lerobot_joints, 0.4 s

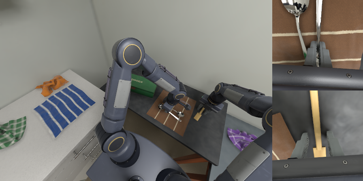R joints -18 47 -14 82 -12 56 26, 545 -143 14, 0 0 -100, -19 -98 0, 36. L joints -15 38 13 109 -35 49 -44, 403 53 16, 0 0 -100, -99 13 0, 5. Torso joints 522. Base. Camera 34 44 629, 50 36 -79, 58 -81 0
{"right_j1.pos": -17.7, "right_j2.pos": 47.0, "right_j3.pos": -13.6, "right_j4.pos": 81.9, "right_j5.pos": -12.1, "right_j6.pos": 55.5, "right_j7.pos": 26.4, "right_grip.pos": 33, "left_j1.pos": -15.3, "left_j2.pos": 37.6, "left_j3.pos": 13.2, "left_j4.pos": 109.1, "left_j5.pos": -35.3, "left_j6.pos": 49.4, "left_j7.pos": -44.4, "left_grip.pos": 4, "t1.pos": 521.9, "forward.pos": 0.0, "left.pos": 0.0, "turn_left.pos": 0.0}

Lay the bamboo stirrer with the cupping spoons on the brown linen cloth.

{"right_j1.pos": -17.7, "right_j2.pos": 47.0, "right_j3.pos": -13.6, "right_j4.pos": 81.9, "right_j5.pos": -12.1, "right_j6.pos": 55.5, "right_j7.pos": 26.4, "right_grip.pos": 0, "left_j1.pos": -15.3, "left_j2.pos": 37.6, "left_j3.pos": 13.2, "left_j4.pos": 109.1, "left_j5.pos": -35.4, "left_j6.pos": 49.4, "left_j7.pos": -44.3, "left_grip.pos": 15, "t1.pos": 521.9, "forward.pos": -0.2, "left.pos": -0.2, "turn_left.pos": 0.0}
